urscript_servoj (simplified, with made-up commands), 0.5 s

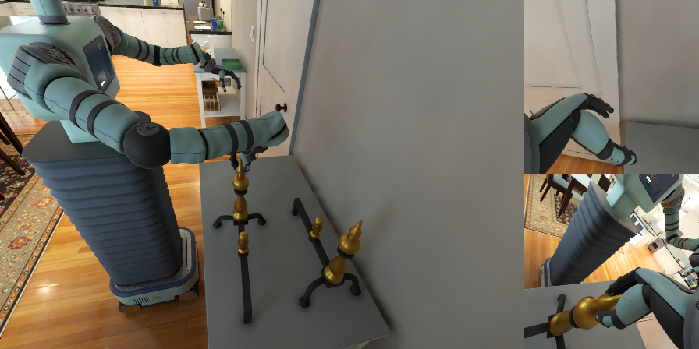R joints 56 56 -54 70 152 -116 -65, 454 -286 1079, 0 -1 -100, -58 81 0, 26, tips 13 19 105, 18 58 106, 4 58 105. L joints 32 58 -31 122 55 -79 124, 500 202 1158, 32 -56 -76, -87 -50 0, 69, tips 13 1 104, 18 -81 106, 3 -80 106. Torso joints 425. Base. Camera 350 -865 1552, 22 73 -64, 97 -24 6
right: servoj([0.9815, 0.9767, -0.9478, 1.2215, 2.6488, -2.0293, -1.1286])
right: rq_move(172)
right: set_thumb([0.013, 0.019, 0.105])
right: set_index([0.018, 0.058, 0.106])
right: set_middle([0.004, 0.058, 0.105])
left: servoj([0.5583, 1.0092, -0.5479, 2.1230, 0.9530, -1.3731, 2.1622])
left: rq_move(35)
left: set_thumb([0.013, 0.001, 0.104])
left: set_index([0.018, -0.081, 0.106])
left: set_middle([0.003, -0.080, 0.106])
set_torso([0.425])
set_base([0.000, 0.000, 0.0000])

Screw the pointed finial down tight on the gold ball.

right: servoj([0.9158, 1.0364, -0.8983, 1.3109, 2.5646, -1.8325, -1.0304])
right: rq_move(228)
right: set_thumb([0.014, 0.035, 0.100])
right: set_index([0.017, 0.045, 0.102])
right: set_middle([0.004, 0.052, 0.103])
left: set_thumb([0.013, 0.002, 0.104])
left: set_middle([0.003, -0.081, 0.106])
set_base([0.000, 0.000, -0.0006])
